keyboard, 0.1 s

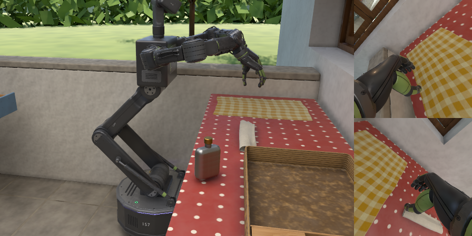R 371 379 1576, -1 100 -1, 98 1 -19, 54, tips 15 12 125, 21 81 126, 4 81 125, -12 81 122, -28 84 109. L 427 380 1874, -1 100 -1, -98 0 19, 54, tips 15 -12 124, 21 -81 126, 4 -81 126, -12 -81 122, -27 -84 109. Base. Camera 565, 0 33 94, 100 -1 0

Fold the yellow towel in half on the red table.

R> x1 L> x1 B 2 14 0.0
